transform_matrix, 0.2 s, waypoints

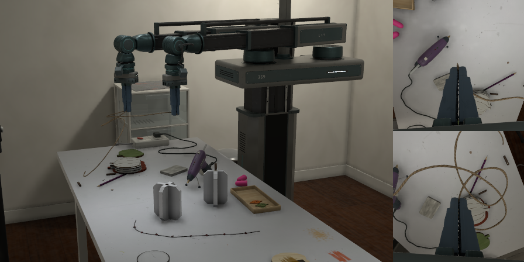R 159 -771 1035, 0 0 -100, -59 -80 0, 1. L 282 -624 1035, 0 0 -100, 15 -99 0, 1. Camera 2071 -1219 1446, -91 34 -25, 35 93 -1
right matrix: 0.804 -0.595 0.000 0.159 -0.595 -0.804 0.003 -0.771 -0.002 -0.003 -1.000 1.035; gripper: 0.001
left matrix: 0.989 0.145 0.000 0.282 0.145 -0.989 0.002 -0.624 0.000 -0.002 -1.000 1.035; gripper: 0.001

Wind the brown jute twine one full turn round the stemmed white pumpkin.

right matrix: 0.804 -0.595 0.000 0.159 -0.595 -0.804 0.002 -0.771 -0.001 -0.002 -1.000 1.062; gripper: 0.000
left matrix: 0.989 0.145 0.000 0.282 0.145 -0.989 0.001 -0.624 0.001 -0.001 -1.000 1.063; gripper: 0.000
